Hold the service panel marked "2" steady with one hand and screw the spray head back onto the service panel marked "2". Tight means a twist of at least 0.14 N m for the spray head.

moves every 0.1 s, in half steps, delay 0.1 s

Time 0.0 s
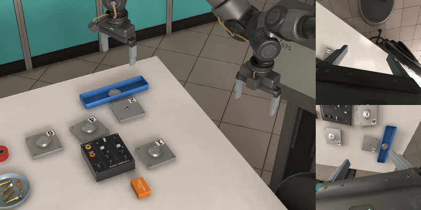C540 R472745602500600500424500565110e510666653 L576756555500600500576500435110e619666511

hold
B500500494
B500500480
R500500502 B500500461
R499500506 B500500445
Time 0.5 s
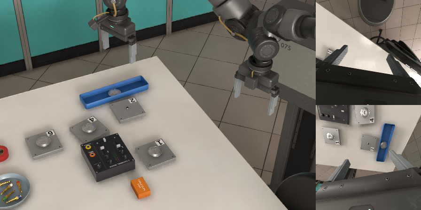C540 R472745608500600500427500568110e511666656 L575756557500600500573500432110e617666512

R499500508 B500500436
L499500506 B500500437
B500500446
B500500461
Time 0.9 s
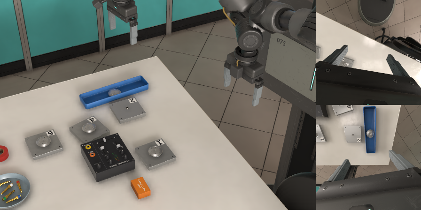C540 R475745640500600500441500581110e524666681 L566756571500600500559500419110e598666518

L502500493 B500500480
R500500494
R500500494
L501500497
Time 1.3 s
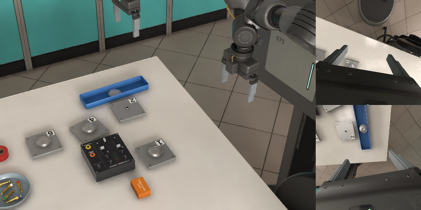C540 R477745646500600500444500583110e527666685 L565756573500600500556500417110e595666519

hold
hold
hold
hold
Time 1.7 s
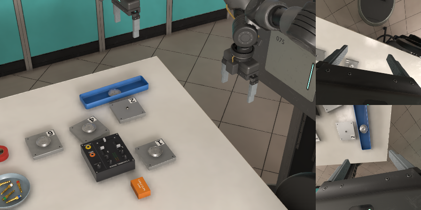C540 R477745645500600500444500583110e527666684 L565756573500600500556500417110e595666519

R499508496500492500460 L487506505503488497460
R495518493500482500460 L473514514507474491460
R490530491500470500460 L456524525512456485460
R485538488500462500465 L442530532517444483500
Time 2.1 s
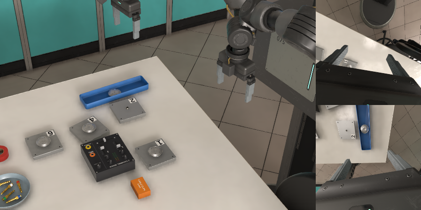C540 R477747644500600500437500578095e526667684 L562758574504600503566500425102e593669519

R484546485500456500500 L428536537522432483460
R483550483500452500500e466530494 L421538540527426486460
R485552482500448500500e464534494 L416540544530424489460
R483552483500448500500 L412542545531422493460
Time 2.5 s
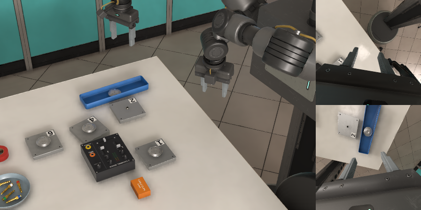C540 R473758641500600500413500549068e519672682 L545766583509596526596499471042e580687516

R483552483500448500500 L410542546532422499460
R486552484500450500500 L410540544533422503500
R486554484499450503500 L406540541533422507500
R486556484498450501500 L406540539532422512500
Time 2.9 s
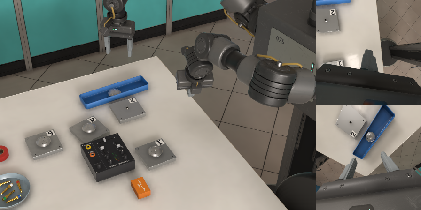C540 R469769637500600500401500515068e514676677 L526775592489588546597499525000e573706511

R486558486500450500500 L403542538530422517500
R486560486500450500500e472534483 L403544538528422519500
R486560486501450502500e471542490 L404546534525424523500
R487562488498452501500 L409546530522426524500
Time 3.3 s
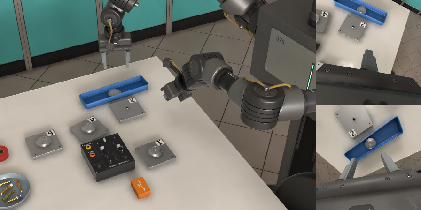C540 R466782634500600501402500479068e508683673 L506785599453575546570500571000e569724514

R490558491498458501500 L420546525515434524500
R493554494500466500500 L435544520513444523500
R496540495500478500500 L457538512506462517500
R499528496500486500500 L476530505504478511500
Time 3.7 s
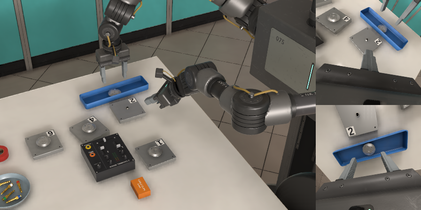C540 R465793633501600500410501455068e503689670 L493794603429564530538500592000e566737525

R501514497 L490516502500490506500
L497506499
hold
hold
